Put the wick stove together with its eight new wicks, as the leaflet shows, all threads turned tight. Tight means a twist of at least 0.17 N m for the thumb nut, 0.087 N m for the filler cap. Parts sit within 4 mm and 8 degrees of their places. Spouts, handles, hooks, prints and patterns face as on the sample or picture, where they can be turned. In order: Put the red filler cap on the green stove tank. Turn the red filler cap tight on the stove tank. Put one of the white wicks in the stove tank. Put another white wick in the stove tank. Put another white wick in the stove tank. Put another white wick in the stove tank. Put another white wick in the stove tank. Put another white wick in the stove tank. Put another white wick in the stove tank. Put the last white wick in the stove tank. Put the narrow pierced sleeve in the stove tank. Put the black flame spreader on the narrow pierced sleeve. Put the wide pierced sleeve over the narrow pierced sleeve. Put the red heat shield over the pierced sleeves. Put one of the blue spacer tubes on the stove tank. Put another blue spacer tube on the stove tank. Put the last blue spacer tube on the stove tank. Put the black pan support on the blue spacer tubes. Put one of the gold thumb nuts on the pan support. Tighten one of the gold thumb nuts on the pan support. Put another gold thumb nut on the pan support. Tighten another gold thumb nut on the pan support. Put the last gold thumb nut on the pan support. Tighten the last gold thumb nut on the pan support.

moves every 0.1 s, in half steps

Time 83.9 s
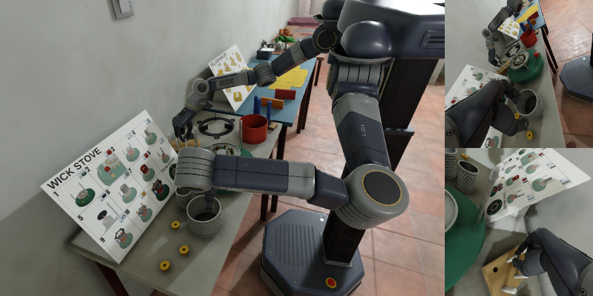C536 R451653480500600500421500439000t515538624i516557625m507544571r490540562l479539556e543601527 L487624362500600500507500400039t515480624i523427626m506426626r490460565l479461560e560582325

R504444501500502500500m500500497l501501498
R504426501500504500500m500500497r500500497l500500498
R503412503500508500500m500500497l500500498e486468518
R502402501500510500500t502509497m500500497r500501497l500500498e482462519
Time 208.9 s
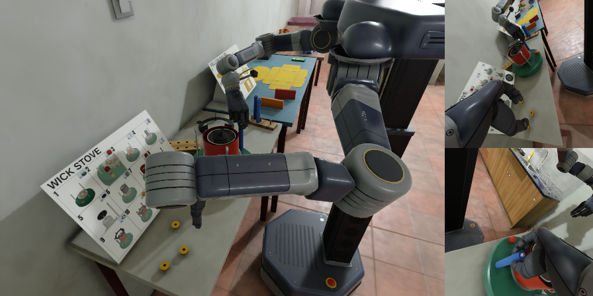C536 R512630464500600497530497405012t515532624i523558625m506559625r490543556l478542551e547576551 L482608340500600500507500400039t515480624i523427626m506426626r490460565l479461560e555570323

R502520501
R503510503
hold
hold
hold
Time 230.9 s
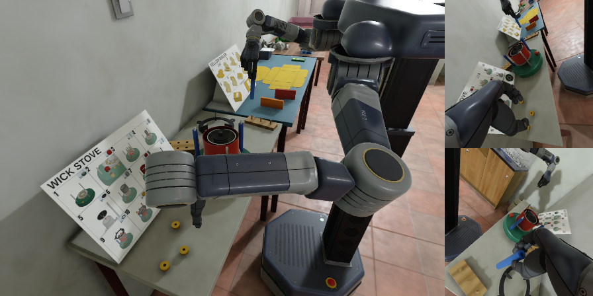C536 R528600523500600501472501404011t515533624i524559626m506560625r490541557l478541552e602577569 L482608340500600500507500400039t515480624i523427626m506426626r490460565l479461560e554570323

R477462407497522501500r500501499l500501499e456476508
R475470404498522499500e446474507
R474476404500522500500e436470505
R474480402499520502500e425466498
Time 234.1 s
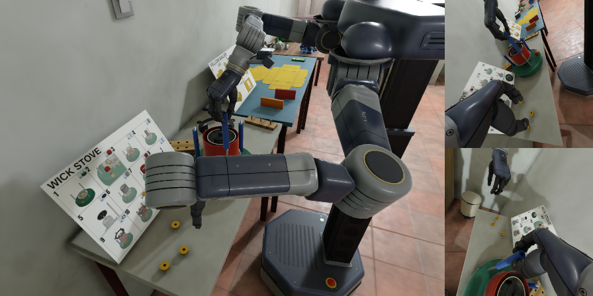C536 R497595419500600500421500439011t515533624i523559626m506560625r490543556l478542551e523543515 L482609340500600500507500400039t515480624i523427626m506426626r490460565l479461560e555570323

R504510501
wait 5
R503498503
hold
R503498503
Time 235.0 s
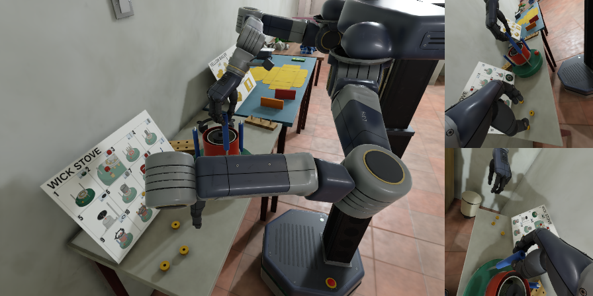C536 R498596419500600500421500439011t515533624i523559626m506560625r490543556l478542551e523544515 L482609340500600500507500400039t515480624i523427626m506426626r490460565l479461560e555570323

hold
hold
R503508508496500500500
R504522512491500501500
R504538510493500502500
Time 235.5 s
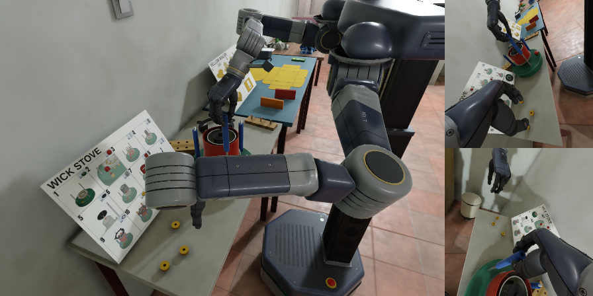C536 R498598420500600497421498439011t515533624i523559625m506560625r490543556l478542551e523547517 L482609339500600500507500400039t515480624i523427626m506426626r490460565l479461560e555570323

R504548506e499522504
R504554501e497522497
R503556499e496532499
R503556499e497532497
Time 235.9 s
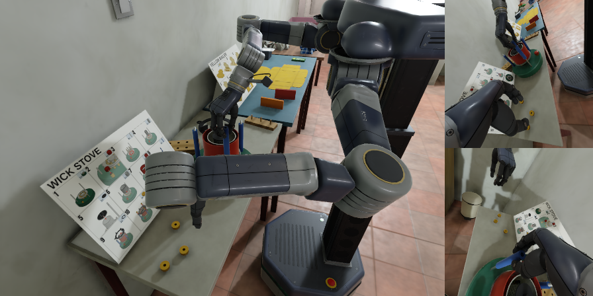C536 R498610420499600496421497439011t515533624i523559625m506560625r490543556l478542551e523553518 L482608340500600500507500400039t515480624i523427626m506426626r490460565l479461560e555570323

R503556503e497532497
R503556503e500534496
R501554503t501511497i499493497m500494497e500534496
R501550503e500534494
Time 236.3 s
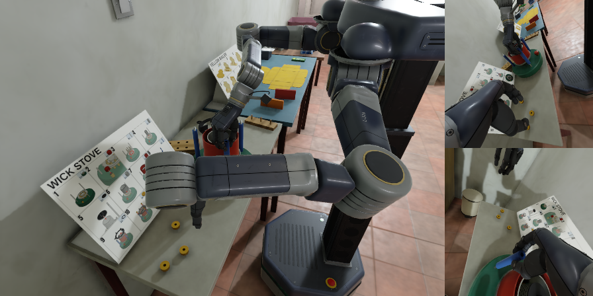C536 R498623420500600496421497439011t515533624i523559625m506559625r490543556l478542551e523560517 L482608340500600500507500400039t515480624i523427626m506426626r490460565l479461560e555571323

R501542503e500524494
R501534503t501511497i499494498m500495498e501518498
R501522503t501510497m500496498
R501510503i499495498
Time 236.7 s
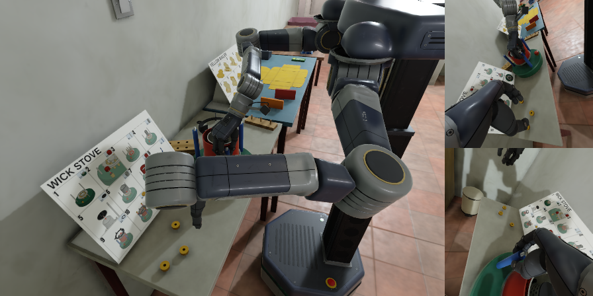C536 R498631420499600496421497439011t515533624i524559625m506559625r490543556l478542551e523565517 L482608340500600500507500400039t515480624i523427626m506426626r490460565l479461560e555570323

hold
Rt501511497i499494498
Rt501512497i499493498m500495498
Rt501510497i499494498m500496498 L502498507t500496500i500505500m500505500
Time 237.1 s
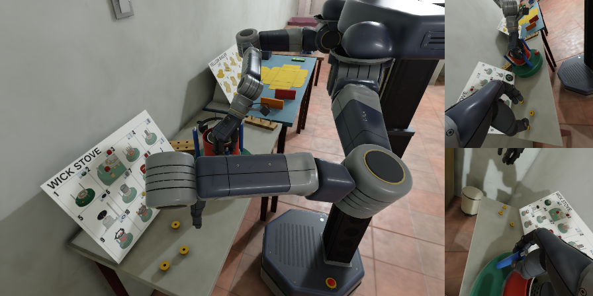C536 R498632420499600496421497439011t515533624i524559625m506559625r490543556l478542551e523565516 L482609340500600500507500400039t515480624i523427626m506426626r490460565l479461560e555570323

Rt500503499i499498499m500499499 L503500529t500495500
Rt500499500i500501500m500501500 L506502556t500498500i500501500m500502500
R501496503t500498500i500503500m500502500 L510504584t501492499i500504499m500504499l500500499e506518502
R501492503t500497500i500504500m500503500 L511504603t500498500i500501500m500501500l500499500e503518503
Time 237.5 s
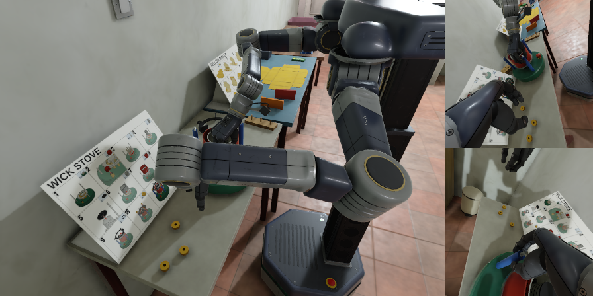C536 R498631420499600496421497439015t515530625i524561625m506561625r490543556l478542551e523565517 L483609351500600500507500400029t515475624i523431625m506431625r490460565l479461559e556573323

R504476501t500496500i500504500m500505500 L510504610499502502500t500494499i500504499m500504499l500500499e496516505
R504454501t500495500i500505500m500506500r500498504l501498503 L512506610498506506500t500502500i500499500m500499500l500500501e486514507
R503436508498502499500t500497500i500504500r500499503l500499503 L512506610497510507500m500499500e481514510
R502426518497504501500r500498506l501498505 L513506608494510509500e474512511
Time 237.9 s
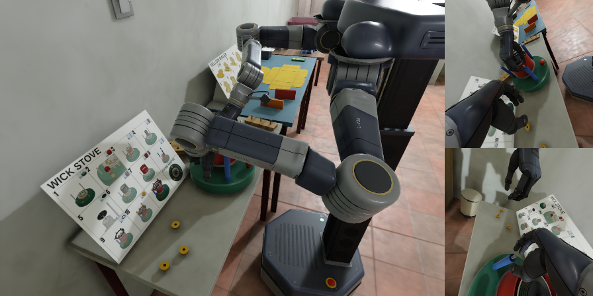C536 R498622421499600495420497439026t515526624i524566625m506567625r490541558l478541553e523559518 L485611375496600498502498400026t515474624i523432625m506432625r490460566l478461560e554576324

R498426542497506501500i500502501r500499504l500499503 L512506610494510509500e464510514
R496432569497508501500i500501500 L512504610496510509500e456508519
R493446588497508503500r500500502l500500502 L512504610497508507500e451502521
R491460598497508503500m501501501r500500502 L512506610497508507500e442496527
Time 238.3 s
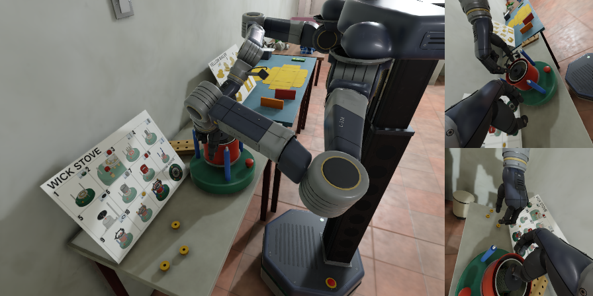C536 R496607437497600493417493445027t514525624i524568625m506568625r490540563l478540557e528551532 L488613403489599494495493400028t515475624i523432625m506432625r490460566l478461560e545577328

R490472601497512503500r500500502 L510506610497508507500e435494534
R490478601497514503500r500500502l500500502 L510506610497508507500e429494543
R490484601497512503500r500500502 L511506608497508507500e430494547
R491488604496512505500 L513506608498506506500e429494556
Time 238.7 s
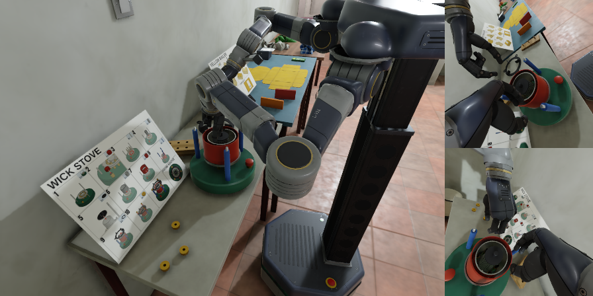C536 R493602460493599490412489453028t514525624i524568625m507569626r490540566l478540559e543549550 L490614427484598492489490401028t515475624i523432625m506432625r490460566l478461560e529576337

R491490604496512505500l501499501 L513506608498506506500e427490566
R491494604497510503500 L511506608498506506500e429490575
R489496603497510503500 L511508608498506506500e433486581
R489498603497510503500 L511510608497508507500
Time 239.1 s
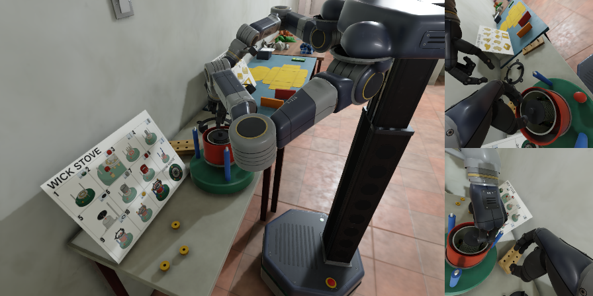C536 R491601483489599488409485461028t514525624i524568625m507569626r490540566l479539560e562551564 L492616451480597490485487402028t515475624i523432625m506432625r490460566l478461560e513573354

R489500603497510503500e579512533 L509510607497508507500
R489504603497510503500e574508525 L511512608497508507500
R492510602497510503500 L512516606497508507500
R490514601497510503500 L513520604497508507500
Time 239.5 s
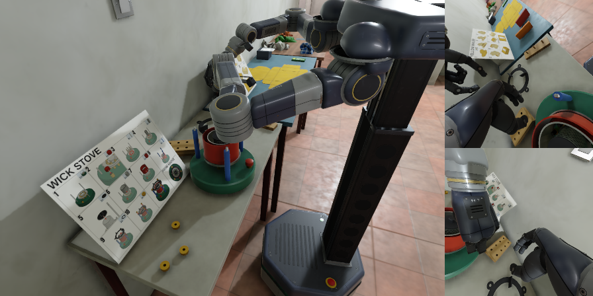C536 R488603507486598486407482469028t514525624i524568625m507569626r490540566l479539560e580554570 L494620476474596488479483404028t515475624i523432625m506432625r490460566l478461560e503571377

R489518599499510504500 L511522603497510507500e484494606
R490526597499512504500 L511524603496510509500e493494605
R491536593497512503500 L510528601496510509500e502500608
R493546590496512505500 L512534599496510509500e512504606
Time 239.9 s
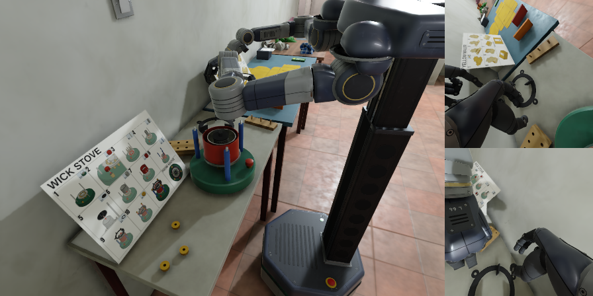C536 R486609526483597485405480477028t514525624i524568625m507569626r490540566l479539560e591562572 L496625496469594487474479406028t515475624i523432625m506432625r490460566l478461560e502570402

R493554583498514506500 L511540597498510510500e522510603
R493562577498514506500 L510546594500508506500e531516601
R493574566499512504500 L507558585500508506500e539522597
R495582556499510504500 L508568578500506506500
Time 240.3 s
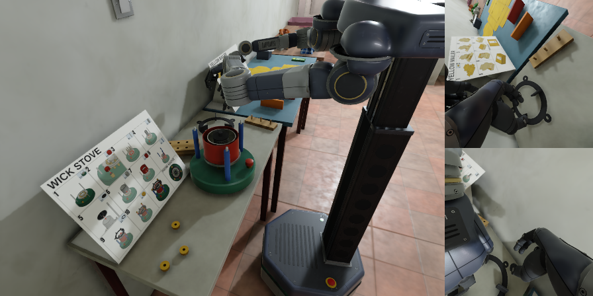C536 R484623544478596484404476487028t514525624i524568625m507569626r490540566l479539560e597574570 L498636518463592487469475408028t515475624i523432625m506432625r490460566l478461560e509573424

R497590546499510504500e505564481 L507580565500506506500
R498594533499510504500e503564477 L504586549500506506500
R500596522499510504500e498566471 L503576525500506504500
R501596513499510504500e498566467 L502558507500504504500
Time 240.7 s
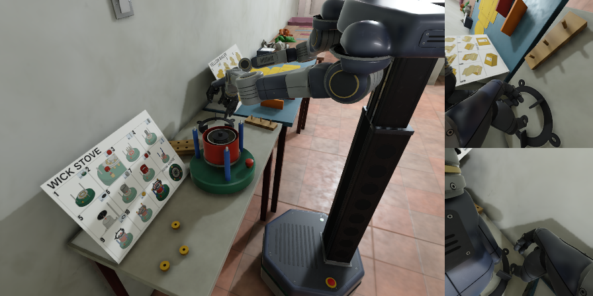C536 R483645553474595484404473494028t514525624i524568625m507569626r490540566l479539560e598589565 L499653530459590488466472410028t515475624i523432625m506432625r490460566l478461560e520580439

R500578504500508504500e497554471 L499532497501502503500
R501554498501506503500
R503526499
R503506499
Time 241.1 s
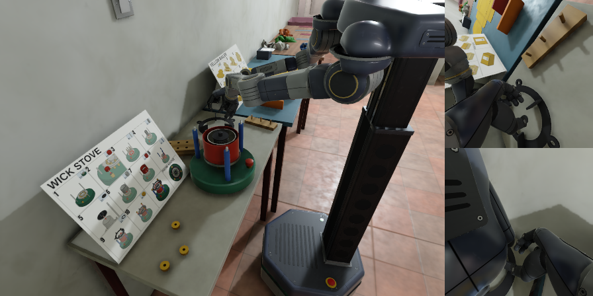C536 R483658554472595485404471499028t514525624i524568625m507569626r490540566l479539560e597598560 L498657530458590488466472410028t515475624i523432625m506432625r490460566l478461560e522582440

hold
hold
hold
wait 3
R500496494 L502498494
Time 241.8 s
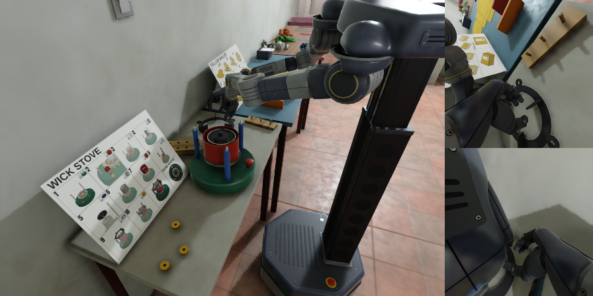C536 R483658554472595485404471499028t514525624i524568625m507569626r490540566l479539560e597598560 L498657530458590488466472410028t515475624i523432625m506432625r490460566l478461560e522582440

hold
hold
hold
R501514496 L504514495
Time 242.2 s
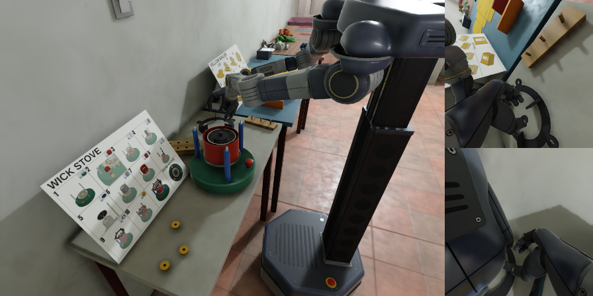C536 R482657553472595485404471499028t514525624i524568625m507569626r490540566l479539560e597597560 L498658530458590488466472410028t515475624i523432625m506432625r490460566l478461560e522582440

R500528496 L504530495
R500532496 L504534495
R501528498 L501528496
R501526496 L503526497
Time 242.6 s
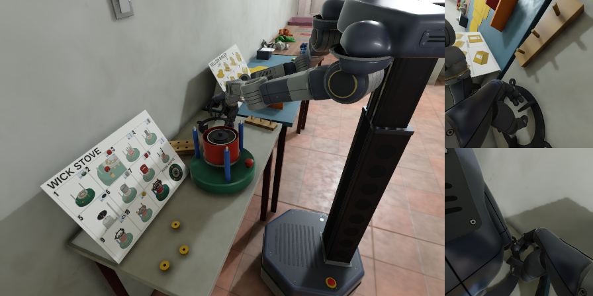C536 R482664553472595485404471499028t514525624i524568625m507569626r490540566l479539560e596602556 L499665529458590488466472410028t515475624i523432625m506432625r490460566l478461560e525586441

R501524496 L501522496
R503514499 L503514497
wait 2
Li501498501
Rt501505500i500497501m500495500 Lt500497500i501502501m500504500
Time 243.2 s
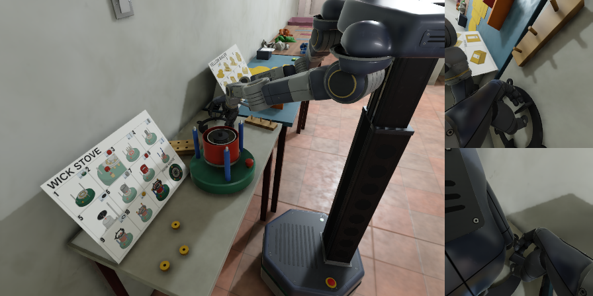C536 R482668553472595485404471499028t514525624i524568625m507569626r490540566l479539560e596605554 L499668530458590489466472410027t515475624i523433625m506432625r490460566l478461560e527587443

Ri500496501m500494500 Lt500496500i501503500m500505500
Rt500505500i500495500m500494500 Li500504500m500505500
Rt500504500i500493500m500494500 Lt500497500i500504500m500505500
Rt500504500i500493500m500494500 Lt500497500i500499500m500505500
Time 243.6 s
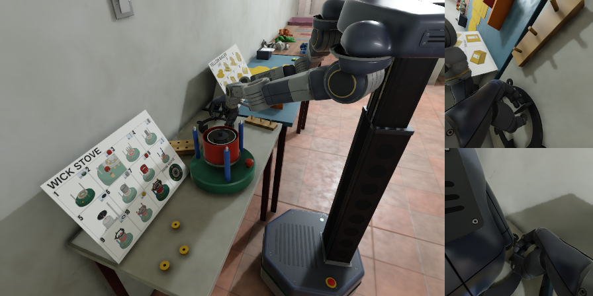C536 R482668553472595485404471499015t515531624i524562626m507561626r490540566l479539560e596605554 L499668530458590489466473410018t516471624i524437625m506438625r490460566l478461560e527587443

Rt500504500i500494500m500494500 Lt499497500i500498500m500505500
Rt500505500i500493499m500494499 Lt499497500m500505500
Rt500505500i500493499m500494499 Lt500497500m500505500
Rt500505500i500495500m499499500 Lt500497500m500503500
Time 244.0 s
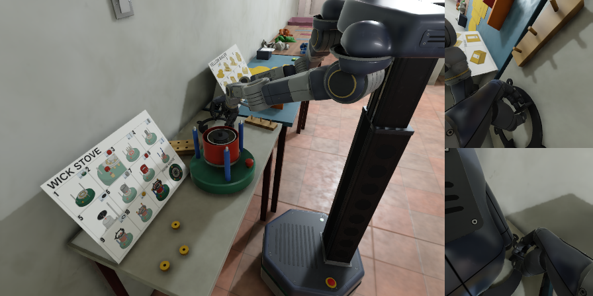C536 R482668553472595485404471499005t515536625i524555626m507556626r490540566l479539560e595605554 L499668529458590488466472410013t515467624i523436625m506443626r490460566l478461560e527587442

Rt501508497i498496498m499495497l500500499 Lt500497500m500500499
Rt503525489i496488494m499488493r500500498l500500498 Lt500497500
Rt505538478i495480489m498480488r500500497l501500497 Lt500497500
Rt506540475i495477488m497478486r500500497 Lt500497500
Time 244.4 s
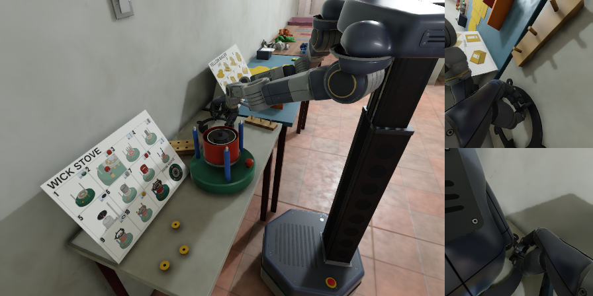C536 R482668553472595485404471499000t515539624i523554625m507554625r490540564l479539558e595605554 L499668529458590488466472410009t515464624i523436625m506442625r490460566l478461560e527587442

Rt506540476r500500497l501501497 Lt500496500
Rr500500497 Lt501494498i500502500m500503499l500500499
Rr500500497l500500498 Lt501493497i500503499m500504498r500500499l501500498
Rt506539476r500500497l500500498 Lt501492497i500505499m500506498r500500498
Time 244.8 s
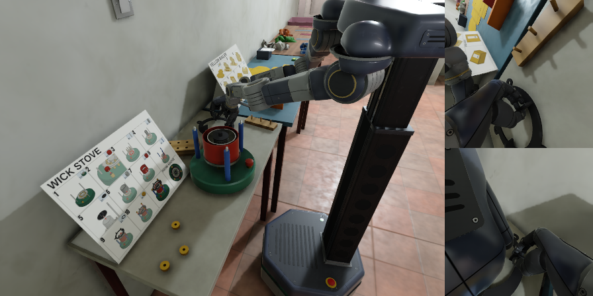C536 R482668553472595485404471499000t515540624i523554625m507554625r490540561l479539555e595605554 L499668529458590488466472410007t515462624i524436625m506443625r490460565l479461559e527587442

Lt501491497r500500498l500499498
Rr500501497l500501498 Lt501491497r500499498l500500498
Lt501490496i499502499m499507497r500500497l500500498
Lt501489496l500500498
R501492498m497478486r499501499l500501499 L501494496t501488496i499502500m499508497r499500497l500499498
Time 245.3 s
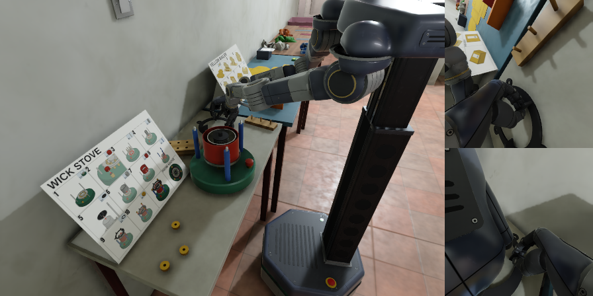C536 R482668553472595485404471499000t515540623i523554625m507554625r491541557l479540552e595605554 L499668529458590488466472410003t515460623i523441623m506443625r491460562l479461556e527587442

R501474498e501484513 L501476496t501487495m499509496l500499498
R501450496e503468525 L501452496t501486495i500503499r500499498
R502430494499498502500r500502499l500501499e505456532 L502432494t501485494i500504498m499511494r500499499
R504418489 L504420489502498501500t502483493i500504498m499512494
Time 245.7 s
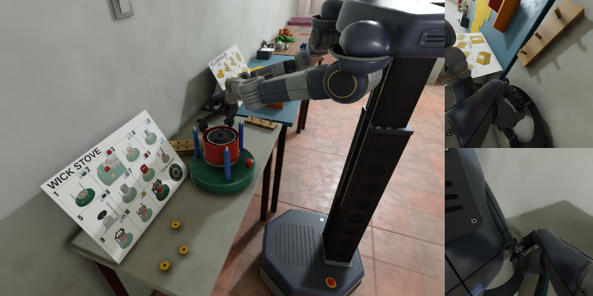C536 R482662553472595485404472498000t515540623i523555626m507555625r490542557l478541552e597599559 L498662529458590488466472410004t515461624i523442624m506442626r490459559l478460554e522584439

R504416480499498502500 L505420481500496500500t502481493m499513494e463462475
R504422474 L506424474499496502500t502481492i499505499m500513494e465460473
R505428465500498500500 L507430466t502480492m500514494e468466468
R505430459499498502500 L507434460498496499500t502479491i499506498m500515493e470470467
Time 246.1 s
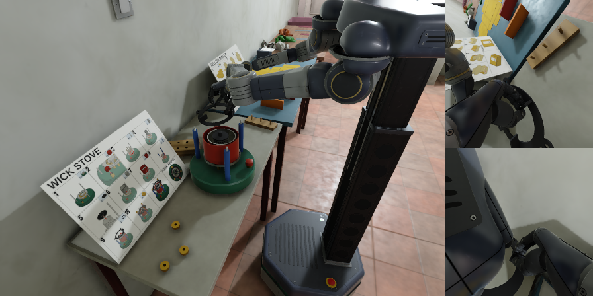C536 R483644548473595485404472496000t515540623i523555626m507555625r490543556l478542551e598587566 L499644524458590489467473409004t516460624i523442624m506442626r490459559l478460554e513576431

R506434453499498502500t505538477i495476487 L509438454498496499500e472472463
R505436450499498502500 L509440450t501477490i499507497m499516492e473474459
R504438446499496502500 L509444445497496501500t501476489e476476456
R505442444 L511448444t501475488i499507497m497517491e479476455
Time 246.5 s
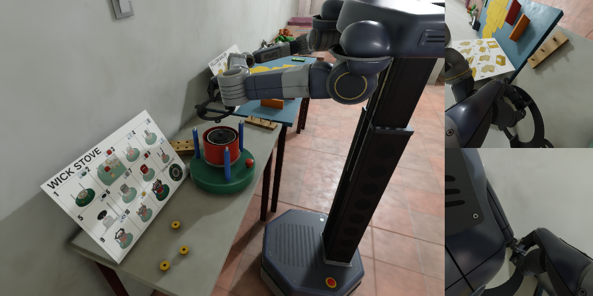C536 R483632537473595484404472494000t515540623i523555626m507555625r490543556l478542551e597580568 L500631514458590488469473409003t516461624i523443623m509442626r490459559l478460554e506571420

R506446442497498501500 L512452442498496499500t501474488e481476456
R506450440497498501500 L511454440498496499500t501473487i499508497m496518490l500500499e482474452
R508452436499498502500 L510456437497496501500t502472486m496519490r500499499
R507452434499498502500 L511458435497496501500
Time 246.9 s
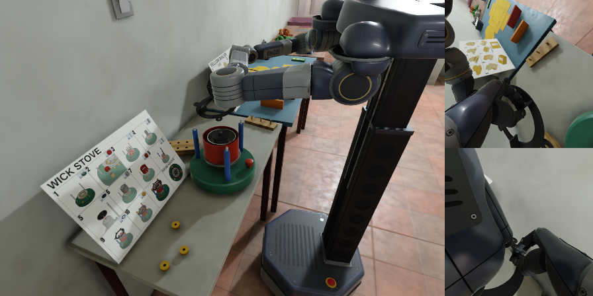C536 R484622524473595483404472492000t515540623i523555626m507555625r490543556l478542551e595580568 L502622501458590487471473408003t516460624i523443623m509442626r490458559l478460553e502565408

R507456434499498502500 L513460434498496499500t502470485i498509497
R507458434499498502500 L511462433t501469484m495520489
R507458434499498502500 L511464433496496500500t502468483i498509496m495521488r500500499l501499499e496480451
R509458435499498502500 L511464435e497476447
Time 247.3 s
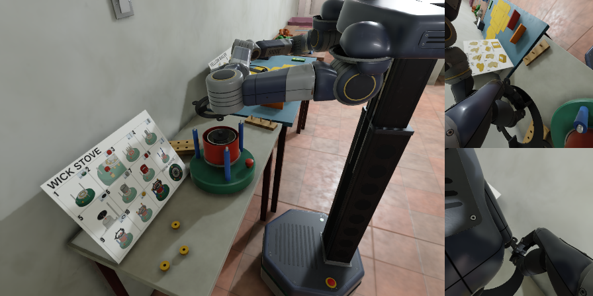C536 R485614509473595483405471491000t515540623i523555626m507555625r490543556l478542551e588582567 L504614487459590486473474407002t515460624i522443624m506442625r490458558l478459553e500562395

R509460433500496500500 L511462435497496501500t505467482i499511495m499521488e500476446
R509462433 L511462433e503480443
R509460433499498502500 L511462433497496501500t505465480i499512495m500522487e506484446
R509460433499498502500 L511466433497496501500e509484445
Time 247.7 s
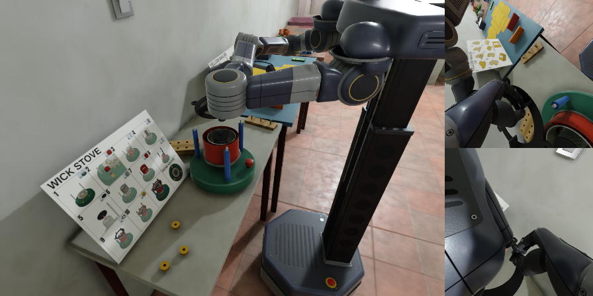C536 R487606495473595482405471488000t515540623i523555626m507555625r490543556l478542551e576581565 L505606473459590485475473407002t516460624i523443623m506442625r490458558l479459552e501559382

R509462433500496500500 L511466433497496501500t504464479i498513495m499523487r500499499e511484444
R508462432t505537478m498477485 L511464433497496501500t505463478i497513494m499523486l500500499
R508462432499496502500 L511464433498496499500
R509462433e434482472 L511466433497496501500t505462476i497514493m499524485e523486442
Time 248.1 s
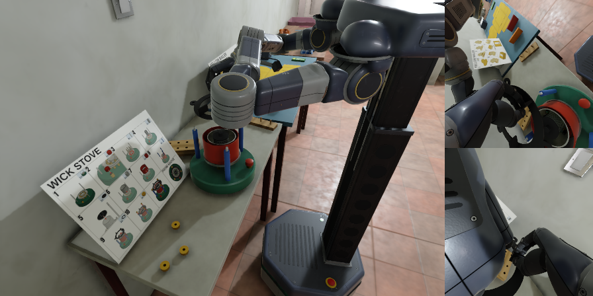C536 R488599480474595482405471486000t515540623i523554626m506555625r490543556l478542551e562578561 L507599458460590485477474406002t516460624i523443623m506442625r490457557l478459551e505557368

R509462433500498500500e431478468 L511466433497496501500e525484441
R511464433500498500500e433476463 L511468433e531488443
R510472442e444482463 L510474442e530494452
R509478454e457486468 L508482452497496501500e525498463
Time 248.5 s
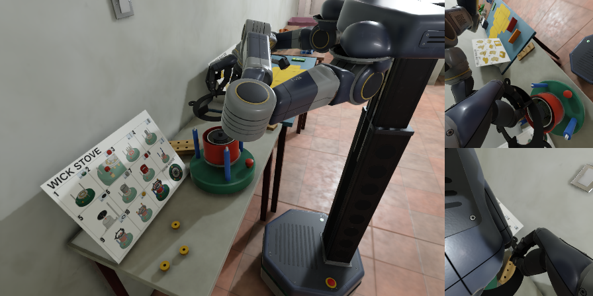C536 R489593465474595482406471484000t514540623i523554626m506555625r490543556l478542551e547574553 L509593444460590484478474406001t516459623i522443623m505442625r490457557l478459551e511555354

R508486475e476490484 L506490474t504463477r499500499e512498481
Re496496499 Le501494498
hold
L503496503
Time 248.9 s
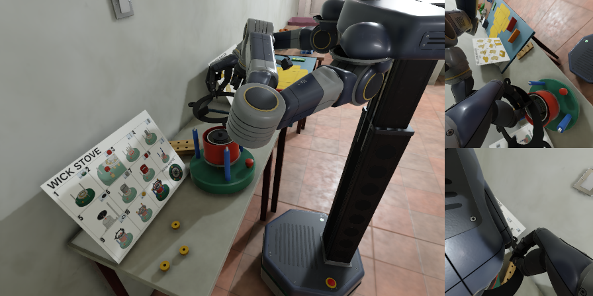C536 R490592462474595482405471484000t514540623i523554626m506555625r490543556l478542551e544572550 L509592441460590484479474406002t515459623i522443623m505442625r489457556l478459551e513555351

hold
R504494500
R504498500497500501500 L503500497
R504518501496500505500 L503520499494500504500
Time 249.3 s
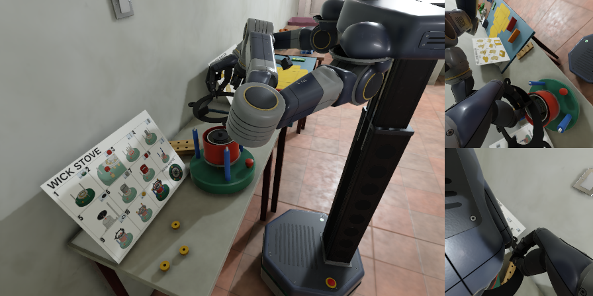C536 R490592462474595481405471485000t514540623i523554626m506555625r490543556l478542551e544573550 L509592440460590484479474406001t515459623i522443623m505442625r489457556l478459551e513555351

R503540503493500506500e528542511 L504544501491500507500
R505558504491500507500e541556512 L506560502488500508500
R505566504490502509500e548566510 L504566501488500508500
R506566502492502510500e549564506 L504568501491498507500
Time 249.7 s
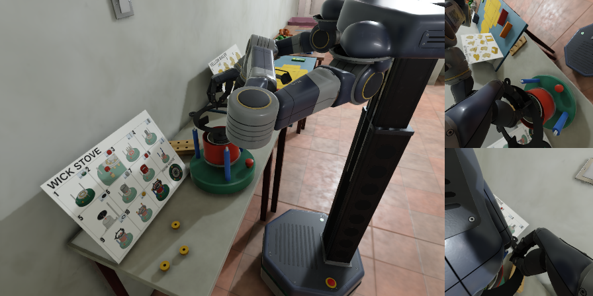C536 R489605462469592476407466487000t514540623i523554626m506554625r490543556l478542551e552585552 L509605441455587478480467408002t515459623i522443623m505442625r489457556l478459551e512558353

R506562500495500507500e544554502 L504566500493498506500
R506546500497500503500e532536500 L505550498
R504530500e520522499 L505532498
R504520500e511512500 L503522499
